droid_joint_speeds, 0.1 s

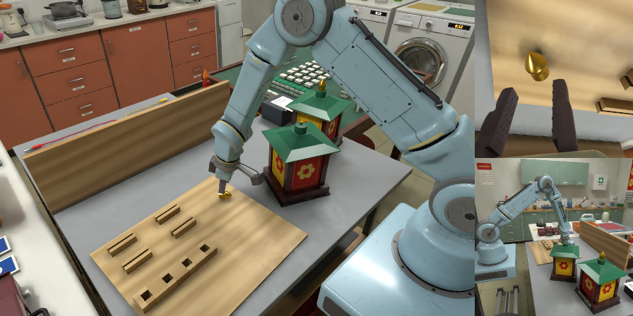R joints -11 48 4 109 0 15 -27, 560 137 63, 14 10 -99, -55 84 1, 38. Torso joints 584. Base. Camera 32 543 665, 60 -53 -60, -67 -74 -2

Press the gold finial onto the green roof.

[0.00, 0.01, 0.00, -0.02, 0.00, 0.01, 0.00, 0.47, -0.001, 0.000, 0.000, 0.00]
